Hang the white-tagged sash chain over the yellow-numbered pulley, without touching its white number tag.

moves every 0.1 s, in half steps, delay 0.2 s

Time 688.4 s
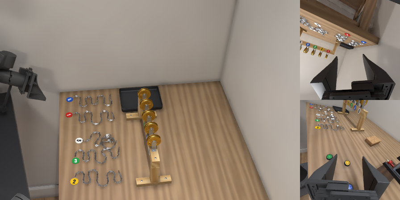C543 R468799394543545578590471468075 L404797553582553521453542577075

hold
L505500498503504504500
L512502493507508508495
L524504487515518514500
L538506481523528520494
L556510472532542529500
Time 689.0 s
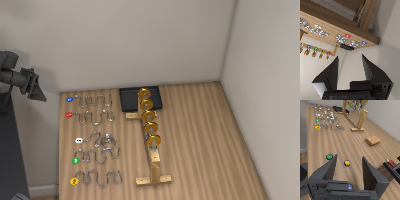C543 R468799394543546578590471468075 L405797552581556519454539580070

L571512464539556535494
L582516460541568538500
L587518458540574537494
L587520454537582534500
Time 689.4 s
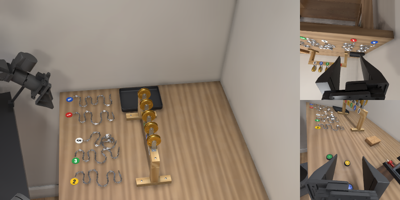C543 R468799394543546578590471468075 L416799546571570507478512597058

L585520450531586531494
L582520451527588527500
L584518452520592523494
L584514452514596516500
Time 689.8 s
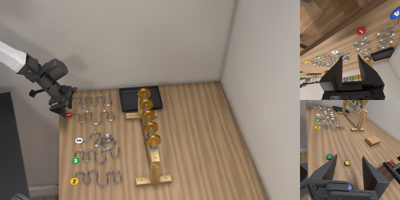C543 R468799394543546578590471468075 L433802537553584491533490594046

L585514450508596511495
L583516449504596506500
L582518451499594502496
L572518458494584499500
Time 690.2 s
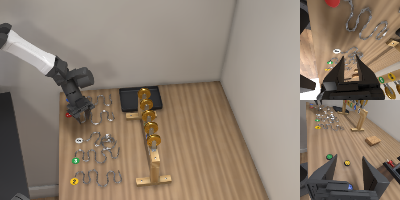C543 R468799394543546578590471468075 L449805528531591471583489554035

L562516464490570497500
L546514474490552497500
L529510483494536499500
L515506487496522498500
